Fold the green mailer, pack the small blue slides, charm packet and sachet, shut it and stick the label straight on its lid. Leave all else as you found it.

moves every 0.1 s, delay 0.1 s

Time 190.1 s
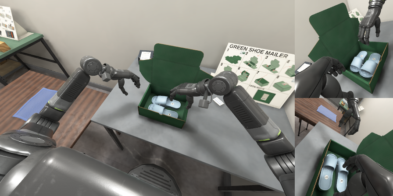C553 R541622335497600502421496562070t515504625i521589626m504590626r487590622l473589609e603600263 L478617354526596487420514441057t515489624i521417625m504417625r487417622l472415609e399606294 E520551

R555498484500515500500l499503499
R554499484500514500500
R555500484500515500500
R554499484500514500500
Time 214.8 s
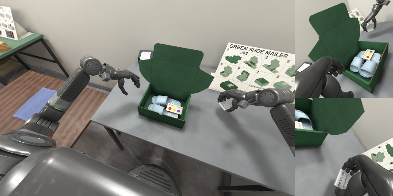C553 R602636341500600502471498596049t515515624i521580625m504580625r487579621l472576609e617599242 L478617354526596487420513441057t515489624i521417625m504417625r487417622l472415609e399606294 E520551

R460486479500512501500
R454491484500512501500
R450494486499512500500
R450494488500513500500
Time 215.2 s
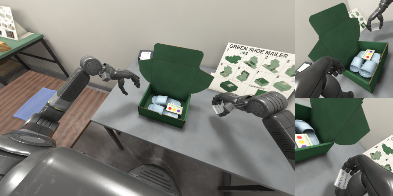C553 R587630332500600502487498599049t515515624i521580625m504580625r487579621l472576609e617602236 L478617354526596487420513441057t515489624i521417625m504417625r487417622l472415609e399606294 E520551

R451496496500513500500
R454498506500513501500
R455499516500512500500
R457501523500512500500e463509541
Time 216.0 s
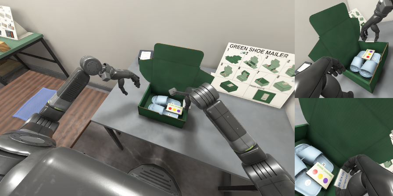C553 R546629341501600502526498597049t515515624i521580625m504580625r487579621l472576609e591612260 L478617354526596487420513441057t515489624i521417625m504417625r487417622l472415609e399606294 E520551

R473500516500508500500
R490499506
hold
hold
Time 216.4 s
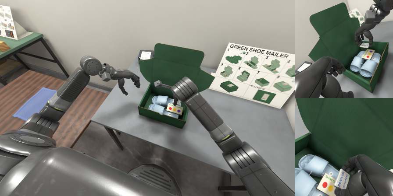C553 R537630347501600501535499594049t515515624i521580625m504580625r487579621l472576609e579611269 L478617354526596487420513441057t515489624i521417625m504417625r487417622l472415609e400606293 E520551

hold
hold
R499514499
R499527498500499500500
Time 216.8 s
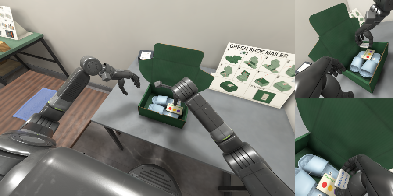C553 R537630347501600501535498594049t515515624i521580625m504580625r487579621l472576609e579611269 L478617354526596487420514441057t515489624i521417625m504417625r487417622l472415609e400606294 E520551

R500534497
R500529497
R500523498
R500516499
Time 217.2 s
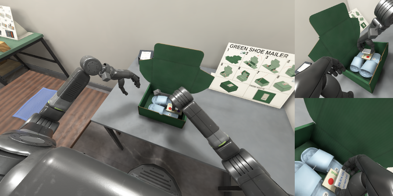C553 R537643346501600501534499594049t515515624i521580625m504580625r487579621l472576609e578615264 L478617354526596487420513441057t515489624i521417625m504417625r487417622l472415609e399606294 E520551

R500508499501500500500
R500502499e502499500
hold
hold
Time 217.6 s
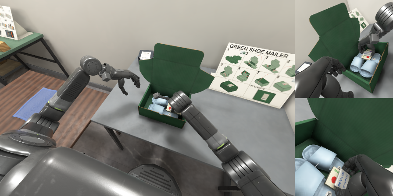C553 R537646347501600502534498594049t515515624i521580625m504580625r487579621l472576609e578617263 L478617354526596487420514441057t515489624i521417625m504417625r487417622l472415609e400606294 E520551

Rt500508500i500495500
Rt500503500i500498500m500499500
Rt500499500i500501500m500501500r500501500l500501500
Ri500501500m500502500r500502500l500502500
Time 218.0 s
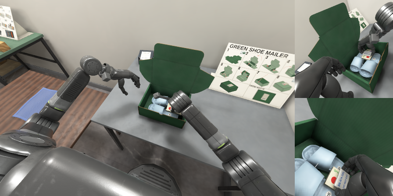C553 R537646347501600502534498594051t515514624i521580626m504580625r487579621l472576609e579616263 L478617354526596487420513441057t515489624i521417625m504417625r487417622l472415609e399606294 E520551

Rt500499500i500502500m500502500r500503500l500503500
Rt500498500i500502500m500502500r500503500l500503500
Rt500494500i500506500m500505500r500506500l500507500
Rt500489500i500509500m500509500r500509500l500511499
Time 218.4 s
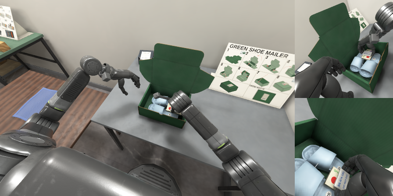C553 R537646347501600502534498594056t515512624i521583626m504583625r487582621l472580610e579616263 L478617354526596487420513441057t515489624i521417625m504417625r487417622l472415609e399606294 E520551

Rt500492500i500507500m500507500l501509499
Ri500503500
R501498499
R501492499l500501500
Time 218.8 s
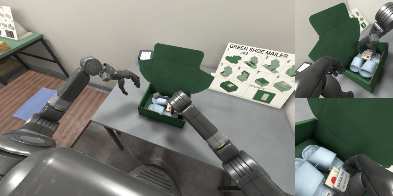C553 R537646347501600502534498594073t515503624i521591626m504591625r487590621l473590609e579616263 L478617354526596487420513441057t515489624i521417625m504417625r487417622l472415609e400606294 E520551

R501484499
R500476500l499502499
R500470500
R500462499
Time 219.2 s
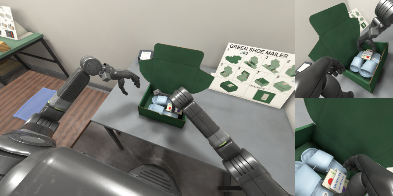C553 R537640347501600502534498594073t515503624i521591626m504591625r487590621l473591609e579615265 L478617354526596487420513441057t515489624i521417625m504417625r487417622l472415609e399606294 E520551

R502458496500499501500l500503499
R510463483503495503500e524489499
R518473468506490506500e546493480
R525480456507487508500e553500461
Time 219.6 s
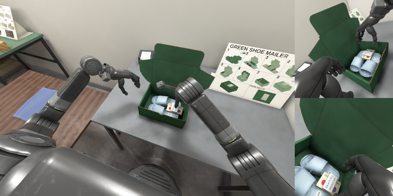C553 R539624342498600505530496595073t515503624i521591626m504591625r487590621l473592608e582611267 L478617354526596487420514441057t515489624i521417625m504417625r487417622l472415609e400606293 E520551

R524483455507486508500e545503455
R515488470505491505500
hold
hold
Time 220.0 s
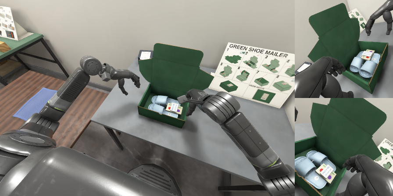C553 R545618329488598513516489598073t515503624i521591626m504591625r487590621l473593608e599611253 L478617354526596487420514441057t515489624i521417625m504417625r487417622l472415609e399606294 E520551

hold
hold
hold
R503500498
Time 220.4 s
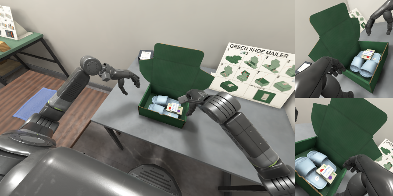C553 R546618329488599512516490598073t515503624i521591626m504591625r487590621l473593608e600611252 L478617354526596487420513441057t515489624i521417625m504417625r487417622l472415609e399606294 E520551

hold
R502500499
hold
hold
R502502499500502504500t500506500i500496500m500495500r500494501l500495501 L498498503499495494500t500495500i500506500m500505500r500506500l500506500
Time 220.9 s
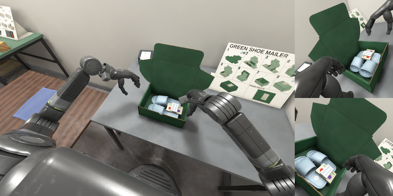C553 R546619329488599512516490598073t515503624i521591626m504591625r487590621l473593608e600611252 L478617354526596487420514441057t515489624i521417625m504417625r487417622l472415609e399606294 E520551

R504504499499504507500 L495496507499491488500t500489500i500511500m500511500r500511500l500512500
R505505498499505509500t500506500m500495500r500494500l500495501 L493496508498489485500t500489500i500512500m500512500r500512500l500512500
R505504499500505508500t500504500i500496500m500495500r500497500l500497500 L494496508498488484500t500497500i500502500m500501500r500505499l500504500
R504505498499505508500 L495496508498488485500t501483497i500508499m500504499r500504499l500503500
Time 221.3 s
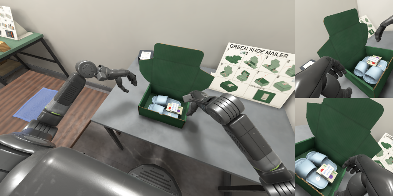C553 R547620329479597512522493597062t515509624i521587626m504586625r487584622l473587609e601613249 L477616357543590489431525432036t515479624i520428625m504428625r487428622l472427609e399609289 E520551

R505505499499505508500t500502500i500496500 L494496509498489485500t500498500i501503500m500503500
R505506499499505509500t500505500i500499500 L494497509498489485500i500501500m500501500
R505505499500505509500t500501500i500499500 L494497509498488485500t501487496i500508498m500505499
R504505498499505509500 L495496508498488485500t499501500i500500501m500501500
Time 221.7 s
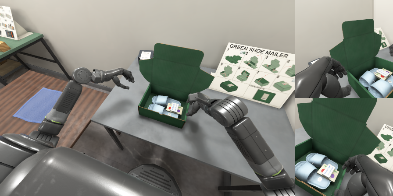C553 R548622329470595512529497596056t515512624i521583626m504582625r487583622l473585609e600615245 L475614360560580495448534422029t516474624i521431625m504430625r487430621l472428609e401615281 E520551

R504505499499505508500t500498500 L495496508498488485500t500493498i500504499m500503499
R505505499499505508500 L495497508498489485500t499509502i500496501m500499501
R505505499500505508500 L495497508498489485500
R504506499500504508500 L495498509498489485500
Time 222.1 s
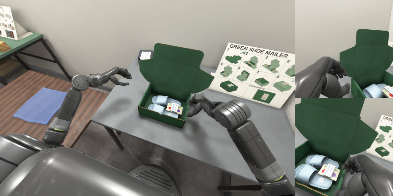C553 R549625328459590514536502593056t515511624i521583626m504582625r487583622l473585609e600617241 L472612365578563506473542413024t515471623i521433625m504431625r487430621l472428609e405621274 E520551

R504506499499504507500 L496497511496490486500
R503506499499503505500 L500494518491494488500
R501506500 L504491525487499490500
R500507500 L506490530484502491500
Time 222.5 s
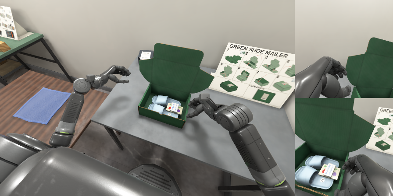C553 R550627328452586515540507591056t515511624i521583626m504582625r487583622l473585609e599619237 L472610371588547510491537408029t515475624i521431625m504431625r487430621l472428609e411625272 E520551

R500507500 L505490531483503491500
R501507500 L506490530483503491500
R501507500 L506490529484502491500
R501508499 L507490528484502491500
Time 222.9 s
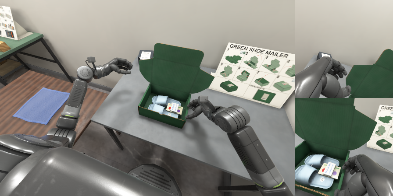C553 R550630328452586515540507591056t515511624i521583626m504582625r487583622l473585609e599620235 L474606383593536496490515402029t515475624i521431625m504431625r487430621l472428609e413620287 E520551

R501509499 L509492524486502493500
R503515498 L519498513491501496500
R504520497 L527504502
R504521496 L527507497
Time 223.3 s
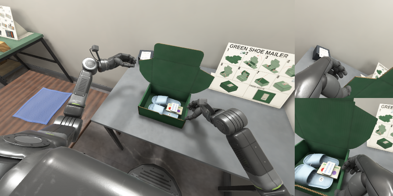C553 R551633329451586517540504591055t516511624i523581625m504582625r487583622l473585609e599621233 L480604391596526488488500401029t515475624i521431625m504431625r487430621l472428609e418616299 E520551

R502520497i498502500 L522505498
Rt496499501i496502500 L520506499
Rt495499501 L518505500
Rt494499501i495502500 L512503501
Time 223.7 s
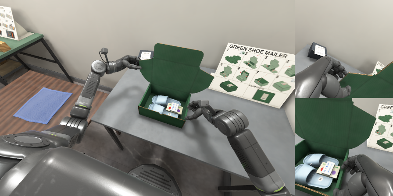C553 R552634329451585518540504592055t519512624i524581625m504582625r487583622l473585609e599621232 L488606390596526489489500401029t515475624i521431625m504431625r487430621l472428609e423618299 E520551

Rt493499500i495503500
Rt492499500i494503500
Ri495503501
Rt491499500i495503501
Ri494503501
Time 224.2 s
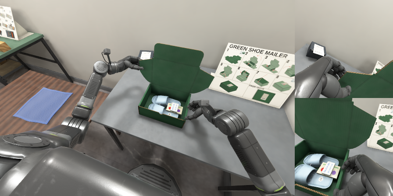C553 R552633329450585518539504592055t518511625i523581625m504582625r487583622l473585609e600621232 L491607390596526489489500401029t515475624i521431625m504431625r487430621l472428609e424619299 E520551

Rt491499499 L502501502
Rt490499499i494504500 L503501503
L503501503
hold
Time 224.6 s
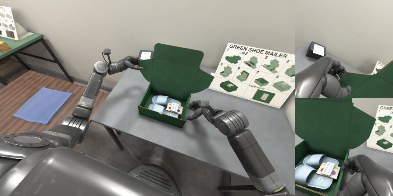C553 R552633329451585519540503592056t514511624i522581626m504582625r487583622l473585609e599621232 L491607390596526489489500401029t515475624i521431625m504431625r487430621l472428609e424619299 E520551

Ri494505500
L502500502
Rt495500500 Lt500497500i500503500m500504500r500502500l501504500
Lt500496500i500505500m500505500r500504500l501505500
Rt496500500 Lt500496500i500505500m500505500l500505500
Ri494505500 Lt500496500i500505500m500505500r500504500l500505500
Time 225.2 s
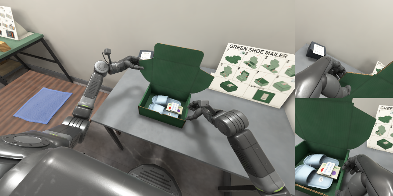C553 R551633329451585518539503592056t513511624i521582625m504582625r487583622l473585609e599621232 L491607391596526489489500401024t515473624i521434625m504434625r487432621l473431609e425618300 E520551

Lt500497500i500505500m500505500r500504500l500505500
Rt497500500i494506499 Lt500497500i500505500m500505500r500504500l500505500
Lt500497500i500505500m500506500r500504500l500505500
Ri495506500 Lt500497500i500505500m500506500r500504500l500505500
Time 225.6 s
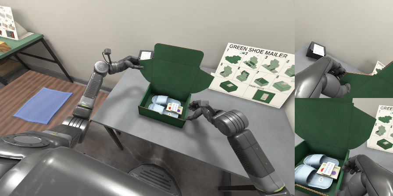C553 R551633329451585518539503592056t513511624i521582625m504582625r487583622l473585609e599621232 L491607391596526489489500401014t515469624i521440625m504440626r487437621l472438609e425618300 E520551

Rt500500501i498502500 Lt500496500i500505500m500506500r500504500l500505500
Rt503500500i503497500 Li500506500m500506500r500504500l500505500
Rt504500500i503496500 Lt500496501i500505500r500504500l500505500
Ri503497501 Lt500498499i500502499m500501499r500507500l500502500
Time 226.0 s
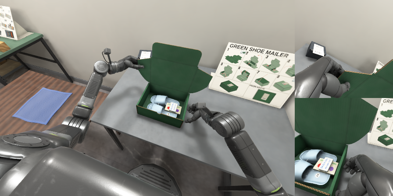C553 R551639328452586515540507591058t512511625i517586625m504582625r487583622l473585609e598622230 L491607390596526489489500401004t515465624i521446626m504447626r487442621l472444609e424618298 E520551

Ri502498501 Lt500494497i500502498m500501498r500509500
Ri502499500 Lt501492497i500502498l501502500
Lr501501500
Lt501492498i500502500m500502500r501503499
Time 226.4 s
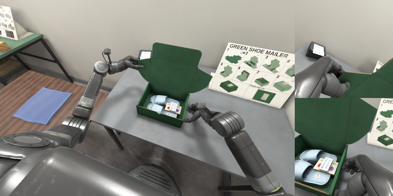C553 R551638328452586515540507591056t515511624i520583626m504582625r487583622l473585609e598622230 L491607390596526489489500401001t515465624i521449624m504449625r486449622l472446610e424618299 E520551

hold
Li500503499r501503499l500502499
hold
hold
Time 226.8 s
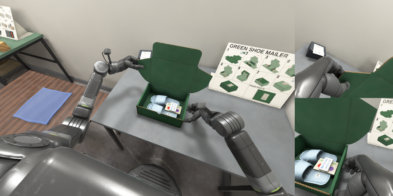C553 R551638328452586515540507591056t515511624i521583625m504582625r487583622l473585609e598622231 L491607390596526489489500401000t515464624i521450625m504449625r487449622l472447610e424618299 E520551

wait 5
Ll501501500
L500499498
L500498497m501501500
L500498497r500503498
L500498498
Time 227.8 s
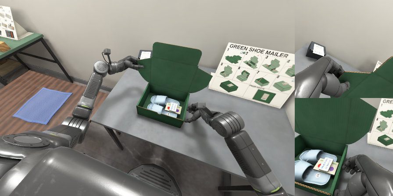C553 R551638328452586515540507591056t515511624i521583625m504582625r487583622l473585609e598622230 L491607390596526489488500401000t515464624i521450624m504449625r488449622l472447609e424618298 E520551

Li499503499
Lr500502499
R500497499
R501489499
R501482499
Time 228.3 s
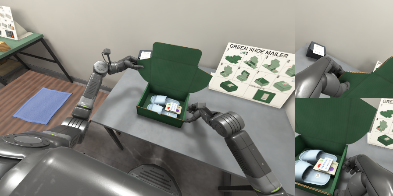C553 R551638328452586515540507591056t515511624i521583625m504582625r487583622l473585609e598622230 L490607390596526489489500401000t515464624i520450625m505449625r487449622l472448609e424619298 E520551

R498482501
R494487503500499500500e501496511
R491491504501498500500
R492495504
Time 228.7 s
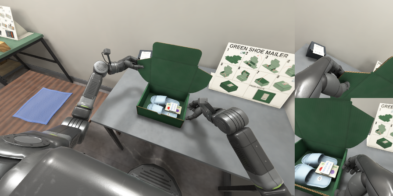C553 R550632328452586515540506591056t515511624i521583625m504582625r487583622l473585609e599620234 L490607390596526489489500401000t515464624i520450625m505449625r487449622l472448609e424619298 E520551

R495500502
R498503500
R500503499 Lt501493498r501503499
hold
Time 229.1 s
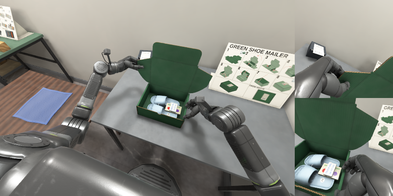C553 R548631330452586515539506592056t515511624i521583625m504582625r487583622l473585609e598620236 L491607390596526489489500401000t515464624i520450625m505449625r487449622l472448609e424619298 E520551

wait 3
Rm500501500
R499500499
hold
hold
R503500499499500500500 Lm499500500
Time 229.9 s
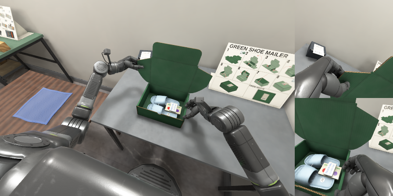C553 R548632330452586515539506592056t515511624i521583625m504583625r487583622l473585609e597621236 L490607390596526489489500401000t515464624i520450625m505449625r487450622l472448609e424619298 E520551

R505501498
R505504498
R502506499500499500500 Ll500501500
R501508499
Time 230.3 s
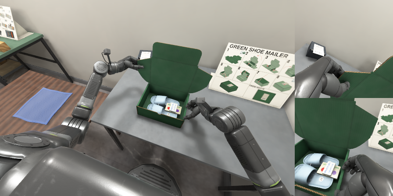C553 R549633329452586515539506592056t515511624i521582625m504583625r487583622l473585609e598620235 L490607390596526489489500401000t515464624i520450625m504449626r487450622l472448609e424619298 E520551

R501512498m500499500
R502515498
R502518498i498502501
R501518498
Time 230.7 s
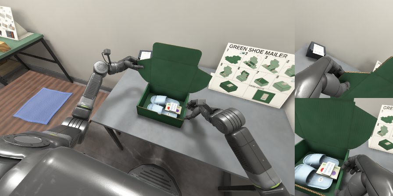C553 R550634330451586517538504592056t516510624i523581625m504583625r487583622l473585609e599621234 L491607390596526489488500401000t515464624i520450625m503449626r487450622l472448610e424619299 E520551

R500518498 Ll501501499
Rt498501500i497503501
Rt497501500
R500518498i495504500 L500500501499499500500
L498500495499495500500l501500500
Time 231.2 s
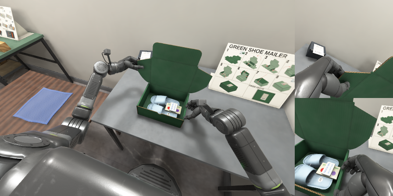C553 R550634331451585517538503593056t517510624i524581625m504582625r487583622l473585609e599621234 L491607390596526489489500401000t515464624i520450625m503449626r487450622l472448609e424619299 E520551

R501518498496501499500t496501500i495505500 L495501489500490500500
Rt496501501i495505501 L496501485500487500500
Ri494505501 L498500483500486500500l500501500
Rt495501501 L501499483499485500500
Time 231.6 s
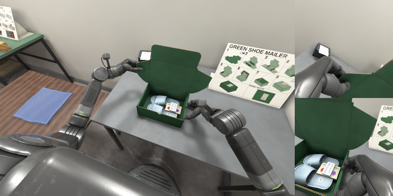C553 R550634330451585518538503593056t517511624i523582625m504582625r487583622l473585609e599621234 L489607385597526503503500400000t515465624i520450624m503449626r487449622l472446610e422622291 E520551

Rt495501500i494505500 L504500483499484499500e515519469
Ri493505500 L506500483499484499500e527521467
Rt495500500 L508501483499484500500l501502499e535520467
L511501485499483500500m501502499e539516469
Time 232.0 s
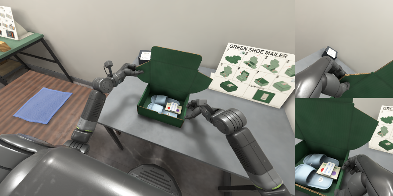C552 R550633330451585518538503593055t515511625i521582626m504582625r487583622l473585609e599621234 L490607379594525524525500403000t515464624i520450624m503448626r487448622l472447610e427629279 E520551

L511502487499483500500e539513471
L509502493499489500500e527508481
Rt497500499 Li500503499e512503493
hold
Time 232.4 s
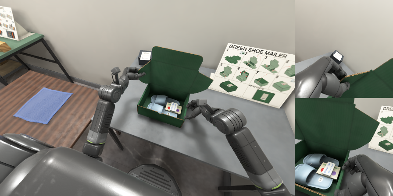C552 R550633331451585518538503593055t514511625i520582626m504582625r487583622l473585609e599621234 L491606375587525542543500410000t515464624i520450624m504449626r487449622l473448609e440635268 E520551

Ri495506499
L504503500t500494499i500502500m500501500r500503499
L504506493499502501500t500498500i500501500r500501500e488500493
Ri496506500 L505511485499503502500t500501500i500499500m500499500r500499500l500499500e477498489
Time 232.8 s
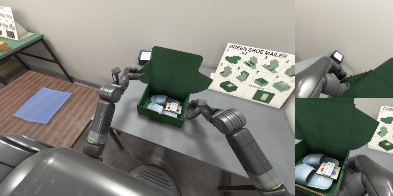C552 R550633331451585518538502593056t514511624i520582625m504582625r487583622l473585609e599621234 L492607375587525542543500410000t515464624i521450625m504448626r487449622l473448609e441635268 E520551

L508511484499505501500t500502499i500499499r500498500l500498500
Rt497501501 L512508488499507501500t500502499i500498499m500498499r500498500l500497500
Ri496506501 L516506491499509501500t500502500i500499499m500498499r500498500l500497500
R502519499t498500501 L519506491498509501500t500504500i499495500m500494499r500493499l500494500
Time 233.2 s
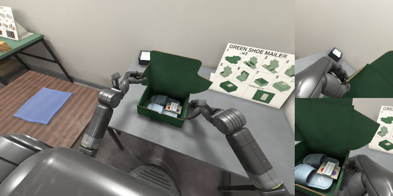C552 R550633331451585517538503593056t514511624i520583625m504582625r487583622l473585609e599621234 L494609369589526537538501407009t515469624i521445625m504444626r487447623l473446609e433634264 E520551

L521507492498508500500t500509500i499488499m500488499r501490499l500487500
L523508493499507500500t500513499i499484498m500486498r501486500l499486501
Ri497507500 L524507496499506501500t500512499i500488498m500487498r500490500l500490501
L523505498499505501500t500503500i500493499m500495500r500491500l500492500
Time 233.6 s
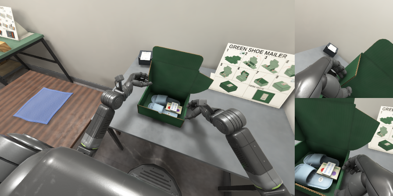C552 R550633331451585518538502592056t515511625i520581626m504582625r487583622l473585609e599621234 L501611365592526529529500404037t515480624i520426625m504429625r488434622l472432609e431634265 E520551

Ri497508500 L523505501499504501500t500496500m500501500
L522506504499503500500i500502500m500503501
L522505506t500496500i500504500
Rt496500499 L521504508i501505500l500499500e508500510
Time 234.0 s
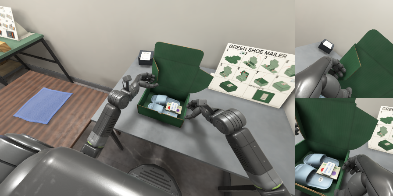C552 R550633331451585518538502592056t516511625i521582626m504582625r487583622l473585609e599621234 L509613365593526524525500403039t515479624i520422624m504428625r488428622l473427609e435634267 E520551

Ri496508500 L520503510i501505501e503498514
Ri496509500 L517502513i501505501e504498516
L515501515e503497517
L513501517i500502501e500495519
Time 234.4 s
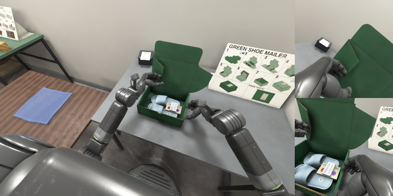C552 R550633331451585519538501592056t515511624i521582625m504582625r487583622l473585609e599621234 L515613368594526524525500403035t515478624i521428625m504429625r488428622l473426609e438634273 E520551

L510500518e500495518
L507500517
L506501514i500499500m500499500
Rt497500501i495509500 L504501510m500498500
